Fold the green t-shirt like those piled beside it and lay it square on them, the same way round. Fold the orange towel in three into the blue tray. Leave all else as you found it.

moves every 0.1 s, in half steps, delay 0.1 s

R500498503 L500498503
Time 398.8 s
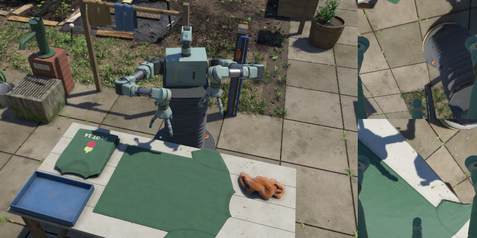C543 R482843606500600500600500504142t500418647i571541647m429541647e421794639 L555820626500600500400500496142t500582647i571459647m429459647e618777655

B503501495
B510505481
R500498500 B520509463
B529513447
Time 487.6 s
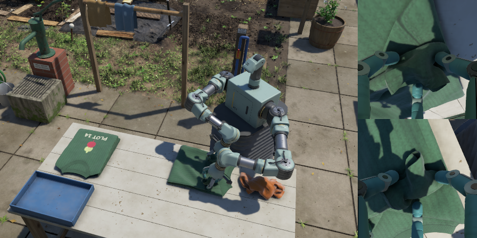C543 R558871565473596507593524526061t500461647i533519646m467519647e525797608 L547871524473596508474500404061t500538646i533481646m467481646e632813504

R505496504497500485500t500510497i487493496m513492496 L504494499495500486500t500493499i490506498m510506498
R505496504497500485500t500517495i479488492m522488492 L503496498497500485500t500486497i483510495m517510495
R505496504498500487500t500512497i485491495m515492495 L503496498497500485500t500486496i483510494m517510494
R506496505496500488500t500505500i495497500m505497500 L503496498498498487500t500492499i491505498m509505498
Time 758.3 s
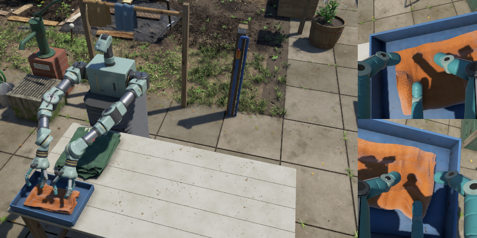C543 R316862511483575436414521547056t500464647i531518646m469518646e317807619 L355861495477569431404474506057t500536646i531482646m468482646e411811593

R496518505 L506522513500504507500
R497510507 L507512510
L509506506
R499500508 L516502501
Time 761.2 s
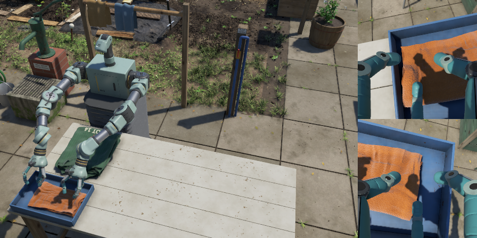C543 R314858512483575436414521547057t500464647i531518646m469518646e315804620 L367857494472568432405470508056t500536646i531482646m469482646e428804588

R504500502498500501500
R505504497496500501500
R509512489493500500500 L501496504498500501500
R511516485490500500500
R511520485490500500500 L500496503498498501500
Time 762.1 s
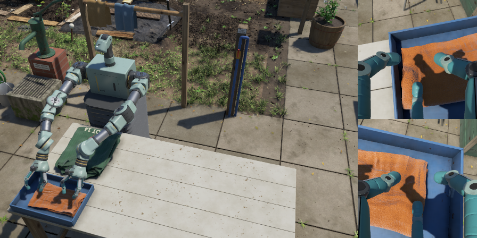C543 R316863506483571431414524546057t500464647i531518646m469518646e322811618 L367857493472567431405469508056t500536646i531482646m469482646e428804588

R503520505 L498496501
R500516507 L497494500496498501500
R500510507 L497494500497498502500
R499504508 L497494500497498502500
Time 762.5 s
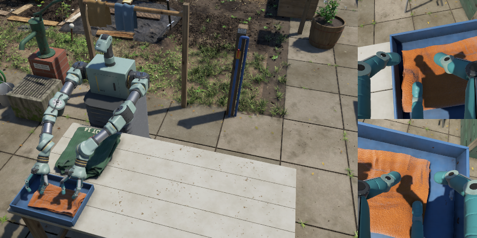C543 R316867505483570430414524545057t500464647i531518646m469518646e324815617 L366856492473565429405468507056t500536646i531482646m469482646e427804588

R495500511 L500496500497500502500
R489498513m500500501 L498494501496500501500
R483498514 L498494501496498501500
R479496515 L498494501496498501500
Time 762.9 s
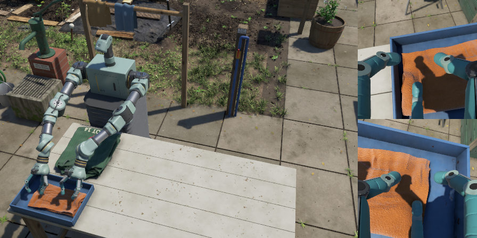C543 R315867505483570430414524545056t500464647i531518646m470517646e323816617 L366856491472563428406467507056t500536646i531482646m469482646e426805588

R477498516 L498494501497498502500
R479496515m499502500 L498496501
R482498515 L500496503497500502500
R485496513m498502500
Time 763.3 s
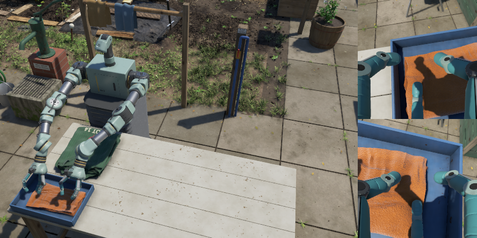C543 R312867506483570430414524545055t500464647i531518646m470517647e320815618 L365856491472562427406467507056t500536646i531482646m469482646e426805588

R489496513m498502501 L501496504
hold
Rm498502501
Rm498502500
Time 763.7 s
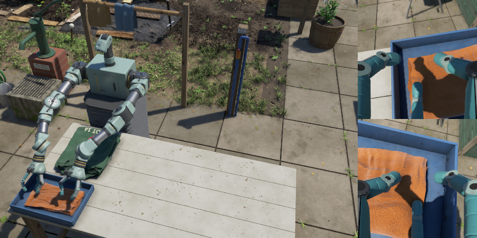C543 R310867507483570430414524545056t500464647i531518646m469517647e317814619 L365855490472561426406466507056t500536646i531482646m469482646e426806588

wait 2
R501492509t500492500i507504500m491507500 L503492508t500509500i508496500m492495500
R501484509t500484500i514508500m481513499 L503488508t500517500i515492500m485491500
R500470510t500477500i520512500m472518498 L503478508t500524500i521488500m479488500
R499458513t500476500i522513500m465520495 L504470509t500523500i521488500m479488500
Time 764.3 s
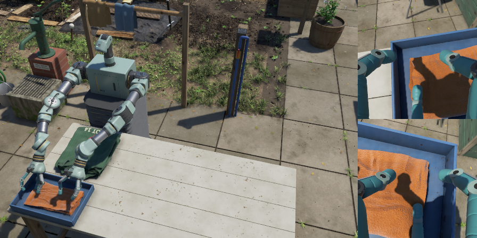C543 R310866507483570430414524545078t500452647i540523647m460524647e317814619 L365855490472561426406466508079t500548647i541476647m459476647e426805588

R500450514m469518494 L504464509
R500446514m476513494 L505460511
R500444514 L505460511
R499442516m495502498 L506460513500498500500t500501500
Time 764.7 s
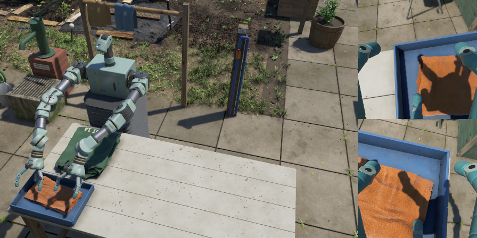C543 R310857508483570430414524545132t500433647i559534647m425544641e313807620 L366848491472561426406466507118t500567647i558467647m442466647e428801588

R498442521m509494504 L509462516502498499500
R497442527502502499500m515491506 L512464521503498498500
R495444535506502498500m514491505 L520464528506500498500
R494444541508502497500 L525464536510500497500
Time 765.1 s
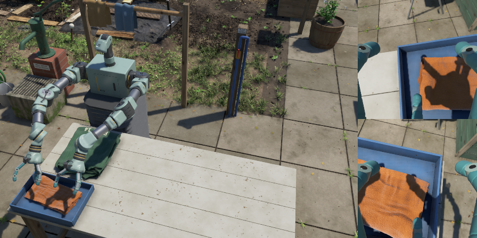C543 R309849511483570431414524545125t500432647i559534647m435538645e310801622 L367844493473562427406467506119t500568647i558466646m442466647e430797589

R491444550510502497500m504497501 L533464543512498496500
R490444556512502496500m502499500 L536464551515498494500
R488446562514502495500 L538466554517498496500
R487452565515504494500 L540468557518498494500
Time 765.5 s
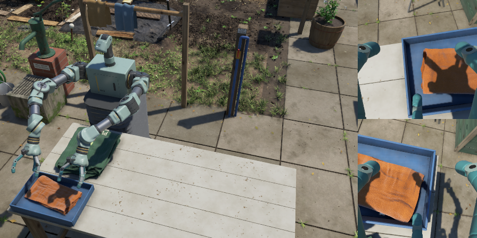C543 R308841518484574435415523548120t500432647i559534647m441534647e304792626 L372838499475568431405469503119t500568647i558466646m442466647e436789590

R489458567515504494500 L543472558518498494500
R489464567517504496500 L543474558518498494500
R488472570517502496500 L548476557518498494500
R489476574517502496500 L548478561518498494500
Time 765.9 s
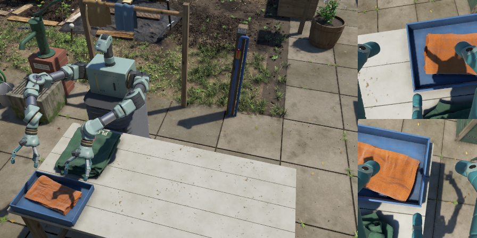C543 R306834529485580442417522551120t500432647i559534647m441534646e298783631 L380834508478575438404471499119t500568647i558466646m442466647e445781592

R487480582515504494500 L556480568520498493500e545462519
R487480592517504493500 L562480574520496493500e551460523
R488482601518504494500 L569482581523496494500e555462525
R487482607520504493500 L573482586524496493500
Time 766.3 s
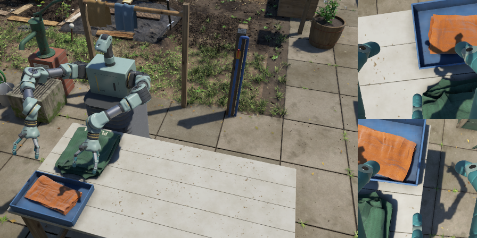C543 R304831542487585449418520554120t500432647i559534647m441534646e291777639 L389831519482582446403475495119t500568647i558466646m442466647e453774595

R487484610521504495500 L577484588524498493500
R487484612521504492500 L578482589524498493500
R488486614521504492500 L580484588524498493500
R488486614521504492500 L580484588524496493500
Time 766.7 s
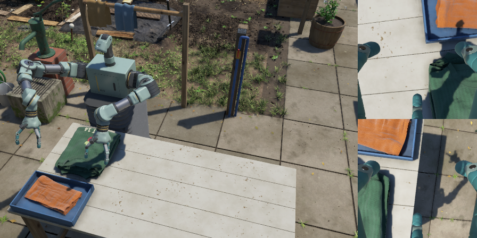C543 R302829563490592461421516559120t500432647i559534647m441534646e281770652 L404829535487590458402481490119t500568647i558466646m442466647e468767602

R487488610520504493500e467476558 L576486586524496493500
R488488604518504494500 L573488583524496493500
R488490597517504496500 L567490577523498494500e553498526
R490490590517502496500 L562490571520498493500e551506523
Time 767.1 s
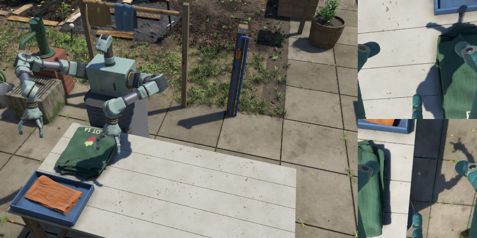C543 R301828579492595470422513562120t500432647i559534647m441534646e277766660 L415827547491595469402486486119t500568647i558466646m442466647e476764607

R491492577515502497500 L553490561515498494500e543506519
R495494565512502496500 L545492549514498495500e532502517
R496496547510502497500 L534494537
R497496534 L523496525506498498500
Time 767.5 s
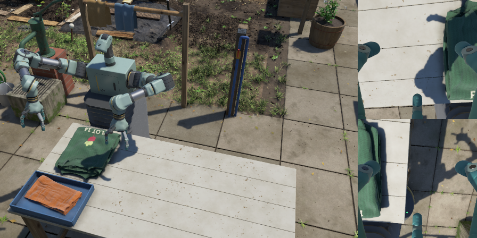C543 R300827592494597477423510563120t500432647i559534647m441534646e273764668 L424826557494597477402490484119t500568647i558466646m442466647e485765611

L513496515
L506496508502500499500
hold
R500498503
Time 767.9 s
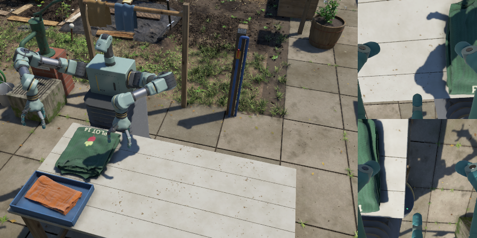C543 R299826595494598479424509564120t500432647i559534647m441534646e272764670 L427826559495598479402491484119t500568647i558466646m442466647e487765612

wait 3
R501498502
R500498500 L499498498
R500500497 L498498497
hold
hold
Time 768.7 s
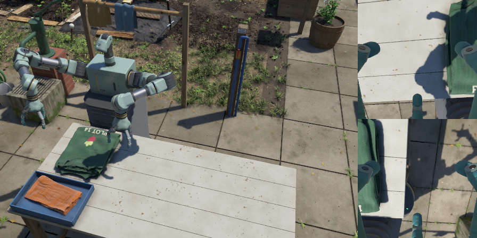C543 R299827594494598479424509564120t500432647i559534647m441534646e272764670 L426826559495598480402491484119t500568647i558466646m442466647e487765612

hold
hold
hold
hold
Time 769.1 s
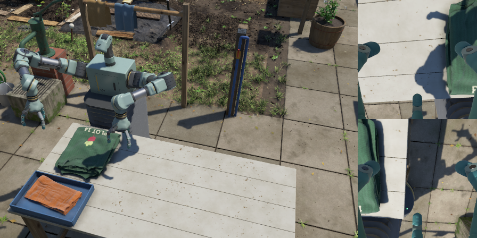C543 R299827594494598479424509564120t500432647i559534647m441534646e272764670 L426826559495598479402491484119t500568647i558466646m442466647e487765612

hold
hold
hold
hold
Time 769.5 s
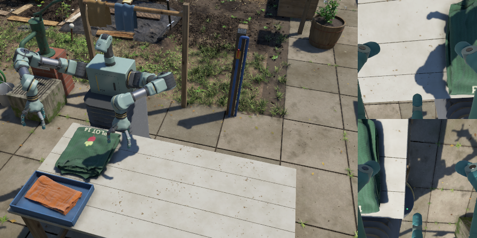C543 R299827594494598479424509564120t500432647i559534647m441534646e272764670 L426826559495598479402491484119t500568647i558466646m442466647e487765612

done
